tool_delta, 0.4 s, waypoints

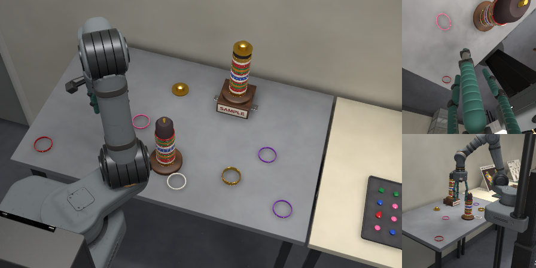R -225 1182 923, 1 100 0, 92 -1 -38, 76. Base. Camera 1388, 2 81 59, 100 -3 0

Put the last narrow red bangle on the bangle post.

R468372559501500500500 B500500500
